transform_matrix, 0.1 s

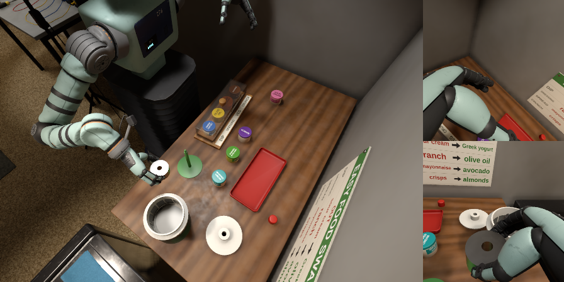R 374 -405 178, 37 44 -82, 77 -64 0, 46, tips 11 10 105, 17 68 105, 3 69 106. L 433 -31 452, 57 -64 -51, -57 -76 32, 81, tips 13 10 103, 18 -89 104, 3 -89 105. Camera 667 -538 778, -29 43 -86, 86 51 -4
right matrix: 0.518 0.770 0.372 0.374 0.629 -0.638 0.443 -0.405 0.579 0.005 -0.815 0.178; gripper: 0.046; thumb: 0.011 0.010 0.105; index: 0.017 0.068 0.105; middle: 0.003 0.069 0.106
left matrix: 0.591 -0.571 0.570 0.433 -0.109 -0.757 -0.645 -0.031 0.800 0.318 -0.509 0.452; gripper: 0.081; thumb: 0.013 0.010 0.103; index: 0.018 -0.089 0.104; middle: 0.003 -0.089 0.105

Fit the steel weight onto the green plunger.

right matrix: 0.427 0.851 0.304 0.388 0.700 -0.524 0.485 -0.358 0.572 0.006 -0.820 0.190; gripper: 0.031; thumb: 0.015 0.039 0.098; index: 0.017 0.050 0.102; middle: 0.003 0.057 0.103
left matrix: 0.591 -0.571 0.570 0.432 -0.109 -0.756 -0.645 -0.030 0.799 0.319 -0.509 0.452
